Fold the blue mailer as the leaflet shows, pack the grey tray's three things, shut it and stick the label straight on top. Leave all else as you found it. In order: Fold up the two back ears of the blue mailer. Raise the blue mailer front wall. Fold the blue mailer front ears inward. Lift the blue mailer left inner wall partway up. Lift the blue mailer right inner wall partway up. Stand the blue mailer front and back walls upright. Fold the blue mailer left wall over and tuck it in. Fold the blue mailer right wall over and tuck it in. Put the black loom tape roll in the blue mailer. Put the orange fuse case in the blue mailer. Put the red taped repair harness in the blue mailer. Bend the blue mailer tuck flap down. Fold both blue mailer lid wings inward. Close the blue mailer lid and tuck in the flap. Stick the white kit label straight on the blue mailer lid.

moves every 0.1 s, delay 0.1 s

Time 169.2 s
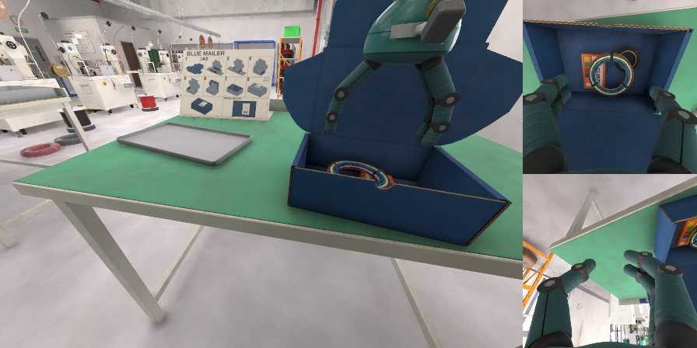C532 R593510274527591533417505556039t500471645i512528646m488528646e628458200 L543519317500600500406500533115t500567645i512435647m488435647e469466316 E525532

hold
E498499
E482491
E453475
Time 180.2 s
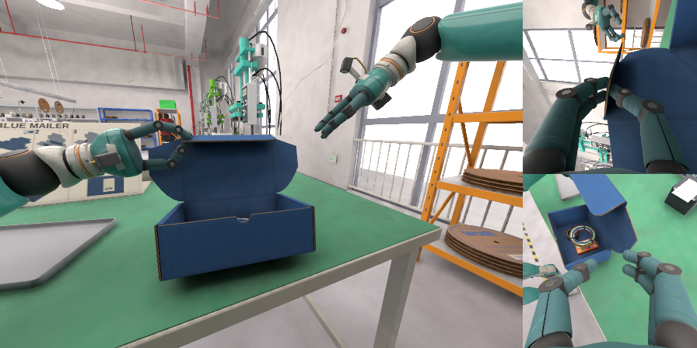C514 R537498353430571509516503599036t500473645i512526646m488526646e612475284 L460502343588481544516598509000t500506644i512493646m488492647e405531244 E491514

L500494499483500496500
L500494499482500496500
L500494499483500496500e482488497
L500493497483500495500
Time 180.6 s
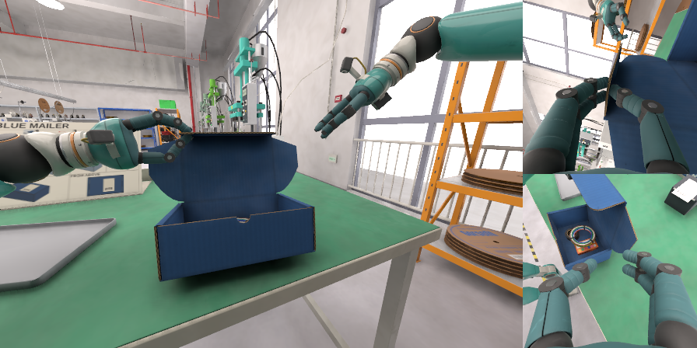C514 R537497353430570509516503599036t500473645i512526646m488526646e612474284 L460499342587488547522596485000t500506644i512493646m488492647e399527243 E491514

L501492495483500495500
L501491493483500496500
R500500500 L502490489483500496500
L504491484487500496500
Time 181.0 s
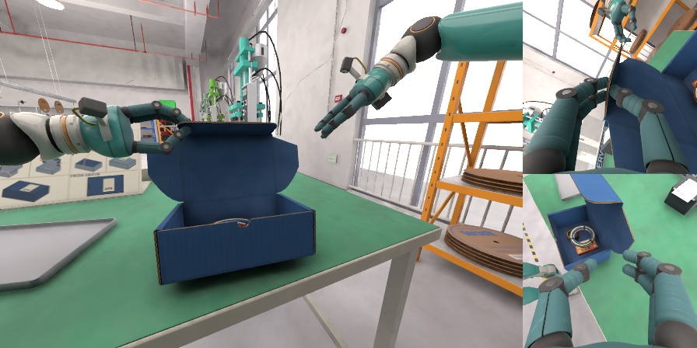C514 R537497353430570509516503599036t500473645i512526646m488526646e612474284 L461495340587495550528588461000t500506644i512493646m488492647e391521241 E491514

L505493479493500497500
L506496473499500500500
L507498470504500501500e489502478
L504499480505501501500e494503485
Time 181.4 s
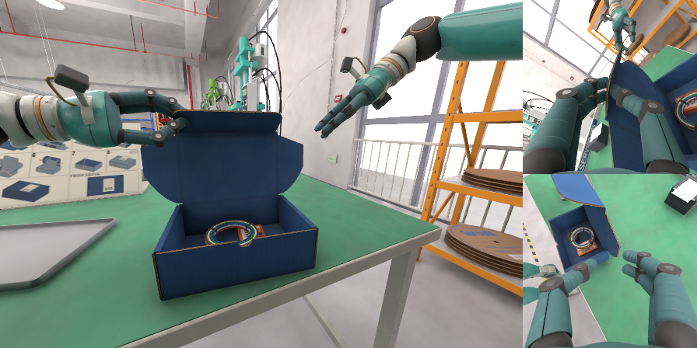C514 R537497353430570509516503599036t500473645i512526646m488526646e612474284 L463493330586497551530584454000t500506644i512493646m488492647e385520234 E491514

hold
L501500500
L501500500500500500500
hold
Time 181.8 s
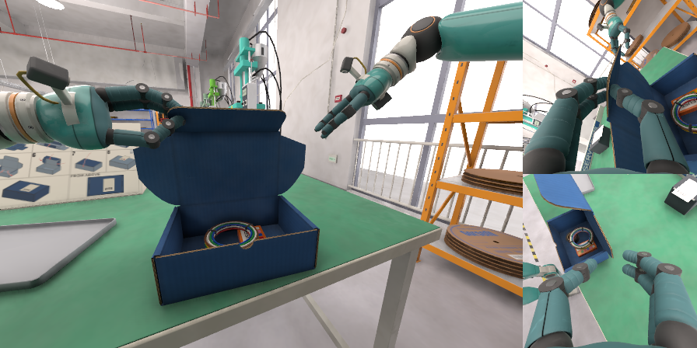C514 R537497353430570509516503599036t500473645i512526646m488526646e612474284 L464493326587496550529585457000t500506644i512493646m488493646e385520232 E491514

hold
R499502500 Lt500483491i500517492m500518491
R498503500501500500500 Lt500494497i500506497m500506497
R498503499 Lt500501500i500499500m500499500
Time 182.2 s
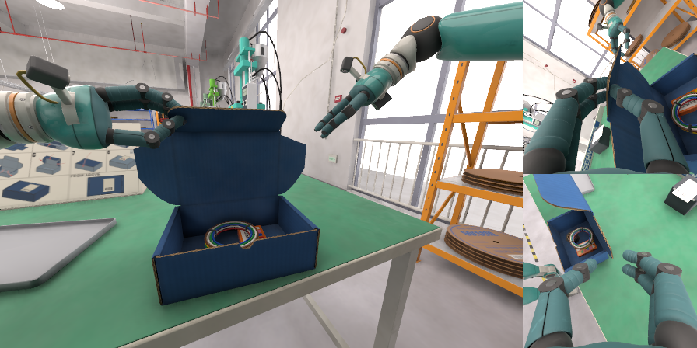C514 R537498353430570509516503599036t500473645i512526646m488526646e612475284 L464493326586496550529585457000t500507645i512493646m488493647e385520232 E491514

R498502499 Lt500502500i500498500m500498500
R498503499501500501500 Lt500503500i500497500m500497500
R498503499 L498501499t500499500i500501500m500500499
R498502500 L485501492t500504500i500496500m500495500
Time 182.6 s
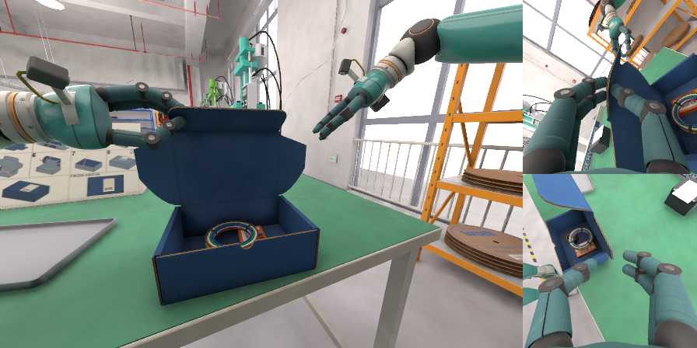C514 R536499353429570510516502599036t500473645i512526646m488526646e613476283 L464493326587496550529585457003t500510645i512490647m488490647e385520232 E491514

R497502500501499500500 L472502485499499500500t500504500
R497503499 L472503487493497500500t500513500i500488499m500488500
R497503498501500500500 L479504493487494500500t500515501i500487500m500487500
R498503499 L487504498484493500500i500489500
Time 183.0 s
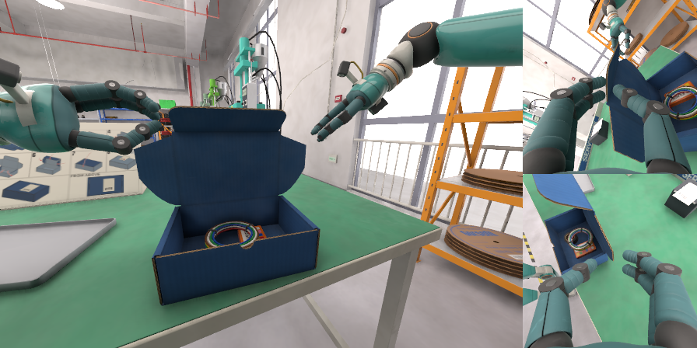C514 R535500352429570511515500599036t500473645i512526646m488526646e613476283 L454494321585500553530582452019t500518645i512482646m488482647e378516223 E491514

R499503500501500500500 L491505501483493500500
R498503500e501498499 L493504502483493500500e479457497
R497503500 L494504502483493501500e481454500
R497501499501500501500 L494504502483493501500e486455502
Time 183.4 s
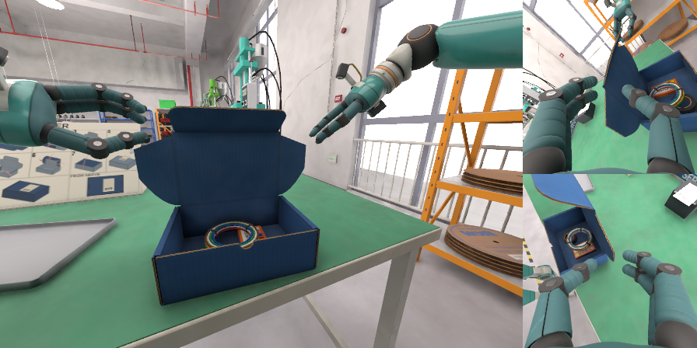C514 R534501352429570511515499599036t500473645i512526646m488526646e613476283 L450497322578515560536567436035t500527646i512474647m488475647e369499221 E491514

R498503499 L495505502483493500500e490458503
R498502500501500500500 L494503502483492500500e493461504
R498504500501499500500 L494505503482492501500e496467506
R497502499 L494504503482493501500e498472507
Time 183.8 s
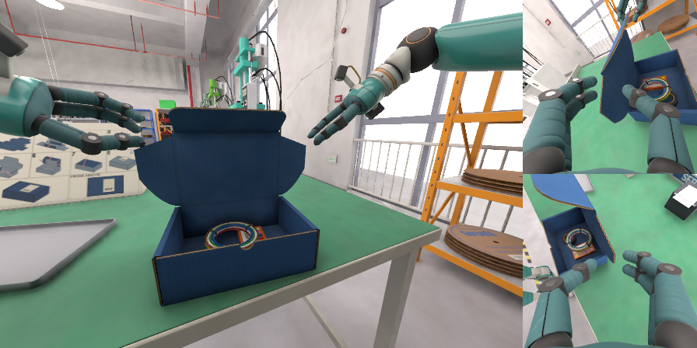C514 R532503352429569512515498599036t500473645i512526646m488526646e613477283 L447499323570533563544549425036t500527646i512474647m488474647e365482224 E491514

R498501499 L494503503483493500500
R498503499501500500500 L494505503483492500500
R498502500 L494504503483492501500
R498502500501500500500 L493504503483493501500
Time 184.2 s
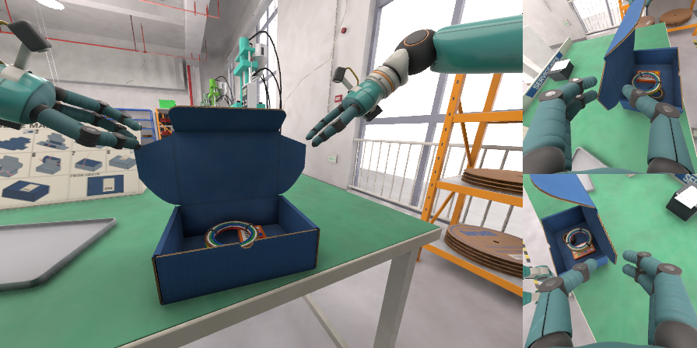C514 R531503352428569513514497599036t500473645i512526646m488526646e613477283 L444501324563549560553529421036t500527646i512474647m488474647e366474227 E491514

R497503499 L493505504483493500500
R497503499501500501500 L494505504482492500500
R498503500 L495504503484493501500
L497503502490496501500
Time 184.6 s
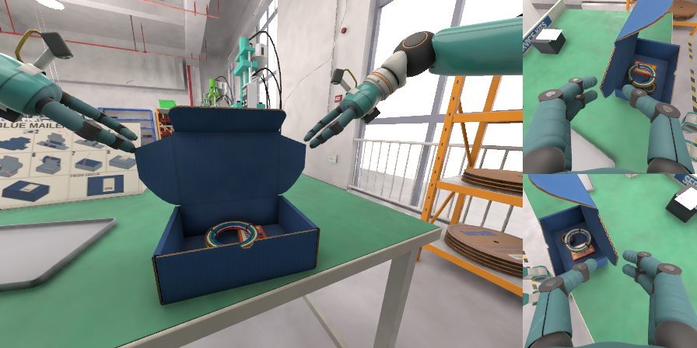C514 R530504351428568514514495599036t500473645i512526646m488526646e613478283 L440503325556565552562509422036t500527646i512474647m488474647e368472233 E491514

hold
hold
hold
R492507502499500499500t500505500i500495500m500495500 L506506506499500500500t500494500i500505500m500505500
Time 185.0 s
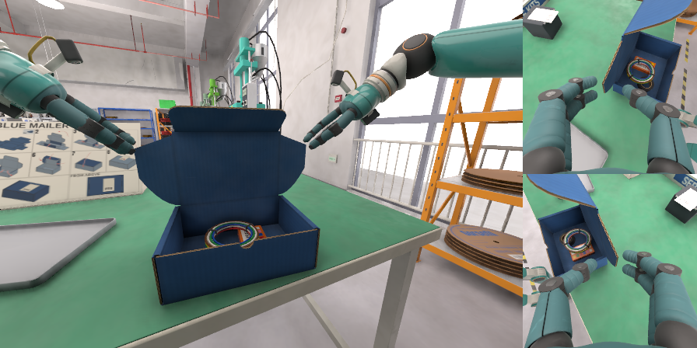C514 R530504352428568514514495599036t500473645i512526646m488526646e613478283 L440504326554568549564504423036t500527646i512474647m488474647e369472234 E491514

R484514505497501499500 L511513511498500499500
R481517506496501499500t500505500m500495500 L513517514497500499500t500495500i500505500m500505500
R482514505497501499500t500501500i500499500m500499500 L512515513497500499500t500498499i500501499m500502499
R489508503t500505499i500497499m500497499 L507509507t500493498i500505499m500505499
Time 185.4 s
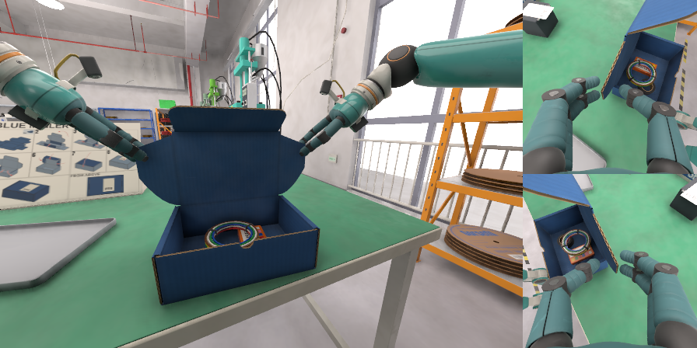C514 R524510353429569511515500599026t500478645i512522646m488521646e607481287 L444510330555569547564501423025t500521646i512479646m488479647e372477241 E491514

Rt500502500i500497500m500498500 L502503502t500497499i500501500m500502500
Rt500504499i500497499m500497499 Lt500494498i500504499m500504499
Rt500502501i500499501m500498501 Lt500499501i500501501m500502501
Rt500504501i500497501m500496501 Lt500498502i500503501m500504501
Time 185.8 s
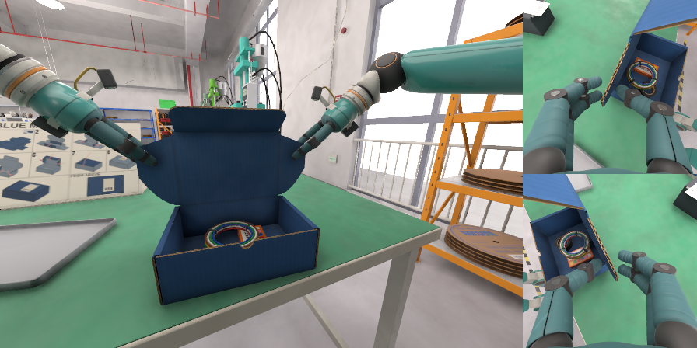C514 R522511354429570511516500599021t500481645i512519646m488519646e606482287 L445511331555569546564500423018t500517644i512481646m488482646e373477242 E491514

Rt500504501i500497501 Lt500498502i500503501
Rt500505500i500495500m500495500 Lt500496500i500505500m500505500
Rt500506500i500494500m500494500 Lt500494500i500505500m500506500
Rt500506500i500494500m500494500 Lt500494500i500505500m500506500
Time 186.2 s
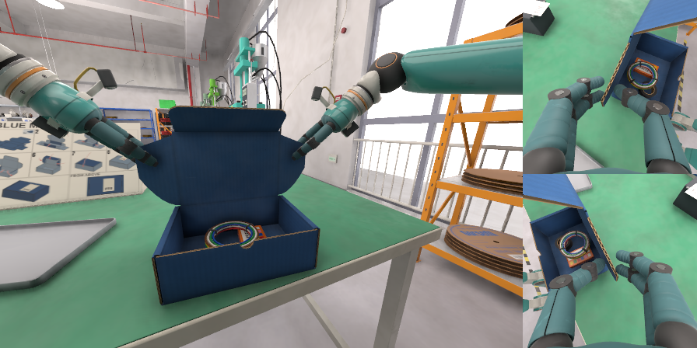C514 R522511354429570511516500599011t500486646i512515647m488514647e607482287 L445511331555569546564500423010t500513646i512486647m488487647e373477242 E491514

Rt500506500i500494500m500494500 Lt500495500i500505500m500501500
Rt500500499i500494499m500499499 Lt500500499i500505500m500500499
Ri500494500 Li500505500
Rt500505498i500498499m500495498 Lt500498499i500503500m500503499
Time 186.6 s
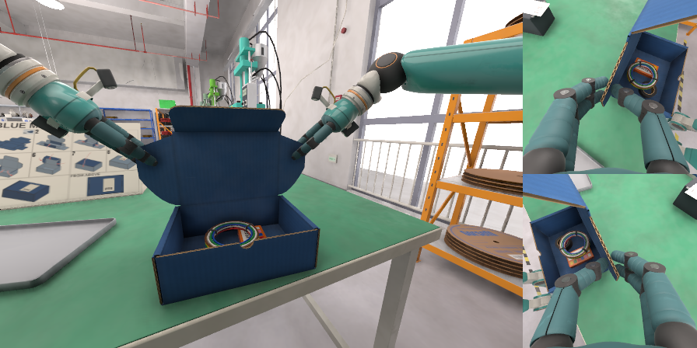C514 R522511354429569511516500599004t500489646i512509647m488512648e607482287 L445511331555569546564500423004t500510646i512491647m488487648e373477242 E491514

Rt500511496i500496497m500491497 Lt500492498i500503498m500507498
Rt500516494i500493496m500487496 Lt500487495i500506496m500511496
Rt500516493i500492496m500486495 Lt500484493i500509495m500514495
Rm500486494 Lt500486493i500510495m500514494
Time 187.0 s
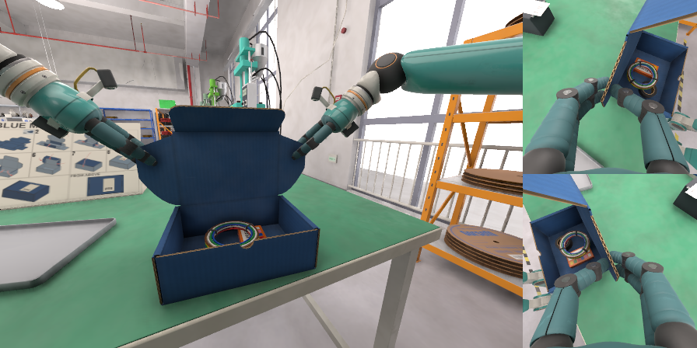C514 R522512354429570511516500599000t500492645i512506645m488511647e607482287 L446511331555569546564500423000t500507645i512493646m488489647e373477242 E491514

Ri500491496
Rm500486494
R501500499500501500500 L500500499500498500500
R502500494501507500500 L503500495500493500500
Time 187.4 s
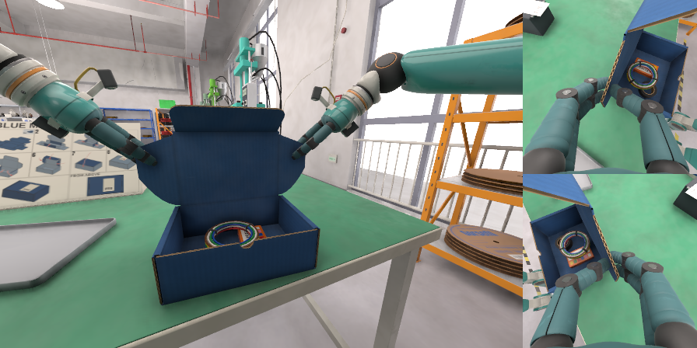C514 R522511354429570511516500599000t500492645i512506645m488510647e607482287 L446511331555569546564500423000t500507645i512494646m488489647e373477242 E491514

R502500488501514500500 L507500490501489500500
R501500485501516501500 L510500489502487500500
R498501486502516501500 L511499491502486500500
R494501487502516501500e513487490 L513500494502486500500e502498504
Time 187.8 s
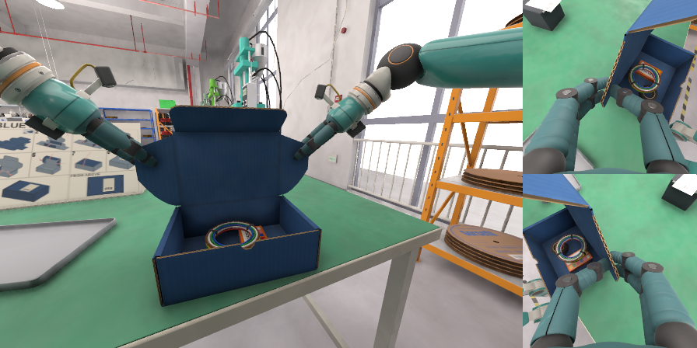C514 R523512350433569527535498594000t500493645i512506645m488511647e615478281 L448512328546569556577502436000t500506645i512493646m488489647e371475240 E491514

R491501486501515502500 L515500495502487499500
R488502486501515502500 L518500497502487499500
R485502487501515502500t500511494i500487494 L520500499502486499500
R483503489501515501500 L521501502502486499500i500515494m500510496
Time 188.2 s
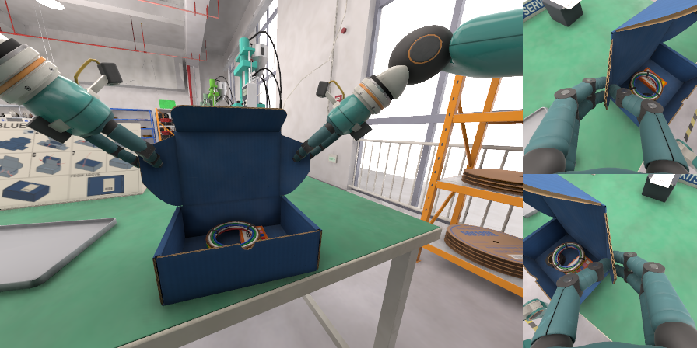C514 R520512344440567544557496582000t500494645i512509646m488508646e618475279 L453512326532567567589504454000t500506644i512490646m488492646e374478245 E491514

R481503492501515501500i500484493m500491496 L522502504502487499500
R478504494501516502500t500513494i500487495m500493498 L524502507502488499500i500514495m500507498
R477504496502515502500 L524502508502489499500e526512529
R483504497501508501500i500484494m500495498 L518502506501494499500m500505498
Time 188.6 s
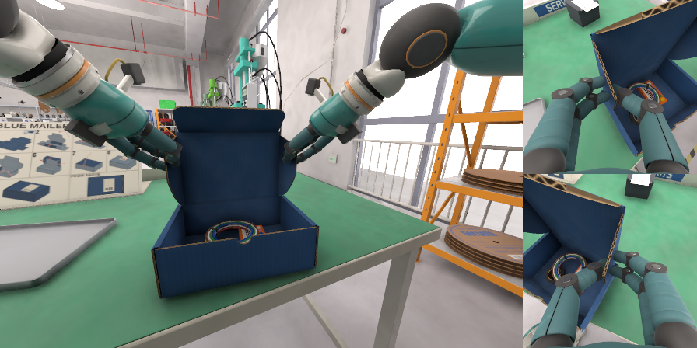C514 R514512342452564560576496565000t500493645i512514647m488506646e612481284 L460512328517564575597504475001t500507645i512484648m488493646e384484256 E491514

hold
Lt500487493m500511495
hold
R494504498500497500500 L508503500500504500500
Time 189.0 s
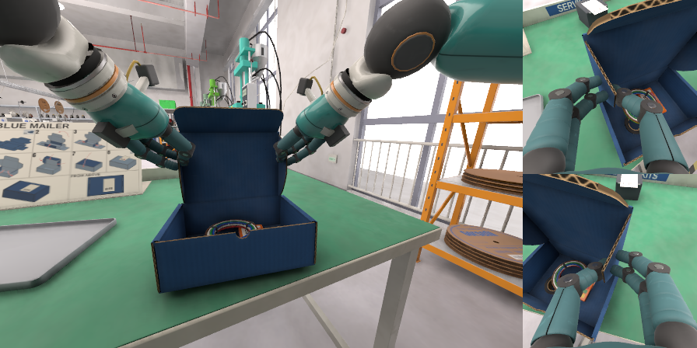C514 R512512342455563564580496560001t500494645i512516647m488507646e610482285 L461512329512563577598504481003t500506645i512481649m488491646e385485258 E491514

R495507493506497501500t500511494i500480492 L509506495506504502500
R497511487512497502500 L510510489512504503500e501525493
R497513485515497503500 L511512486515504503500e502537489
R497515486515497503500 L510513487515504503500e504542486
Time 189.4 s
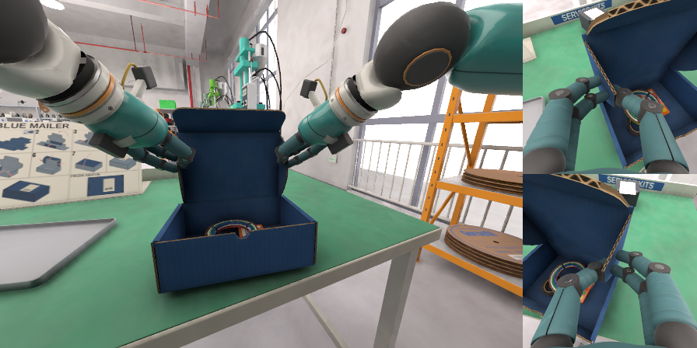C514 R513514339454553571580490559001t500494645i512516647m488507646e613489281 L462514326511553584598510482003t500506645i512481649m488491646e385494255 E491514

R496516487515497503500i500479492m500494498 L509514489515504504500e505543483
R496517487515497503500t500513493i500481494m500490496 L509514490515503504500e506542480
R496517488515497503500e503544475 L509515490515503504500e507542476
R496518489515497503500e500550468 L508515491515503504500e507540472
